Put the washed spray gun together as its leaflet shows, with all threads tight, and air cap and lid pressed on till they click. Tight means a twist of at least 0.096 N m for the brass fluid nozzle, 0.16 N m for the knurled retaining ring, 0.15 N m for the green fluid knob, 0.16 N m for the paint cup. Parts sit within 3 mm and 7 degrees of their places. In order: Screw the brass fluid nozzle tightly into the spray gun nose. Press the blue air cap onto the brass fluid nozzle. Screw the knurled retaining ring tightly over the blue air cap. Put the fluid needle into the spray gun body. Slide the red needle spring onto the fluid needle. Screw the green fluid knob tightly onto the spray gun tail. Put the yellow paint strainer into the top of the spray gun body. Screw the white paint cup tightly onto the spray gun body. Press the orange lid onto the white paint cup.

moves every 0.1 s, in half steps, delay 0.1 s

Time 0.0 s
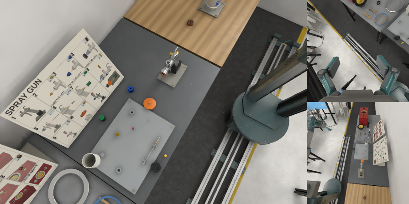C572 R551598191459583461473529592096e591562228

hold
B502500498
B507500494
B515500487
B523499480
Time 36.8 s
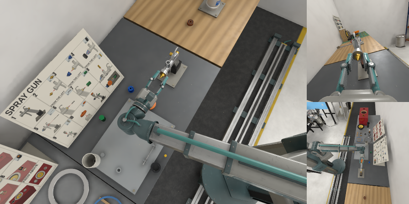C572 R500674329553500585584512447028e492668272

R500500500490500484500
R500500500499500496472
hold
hold
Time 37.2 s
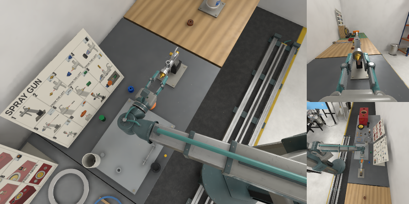C572 R500674329553500585585503447024e492668272

hold
hold
hold
R500500500501500504500
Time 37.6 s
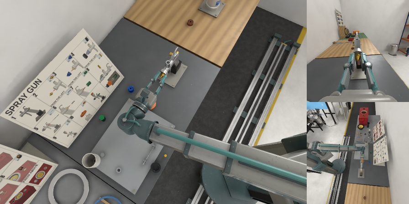C572 R500674329553500585585504447016e492668272

R500500500518500531500
R502500500540500564500
R502500500558500591500
R502500500565500602500
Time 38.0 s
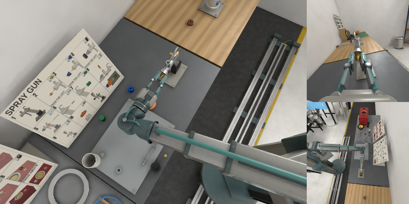C572 R500674329553500585575546453016e492668272

R502500500566500606500
R502500500568500606500
R502500500568500608500
R502500500568500608500
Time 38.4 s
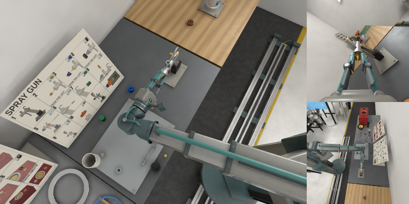C572 R500674329553500585535591478016e492668272

R502500500568500606500
R502500500568500606500
R502500500568500606500
R502500500568500608500
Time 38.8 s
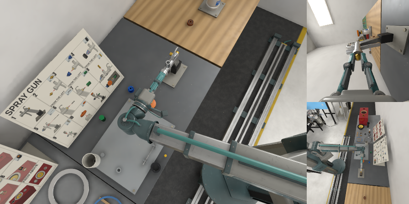C572 R500674329553500585472595517016e493668272

R502500500568500606500
R502500500568500606500
R502500500566500606500
R502500500566500606500
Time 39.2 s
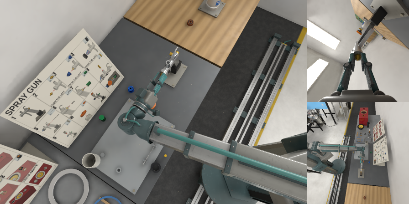C572 R500674329553500585425546547016e493668272

R502500500561500599500
R500500500554500588500
R500500500546500573500
R500500500538500560500
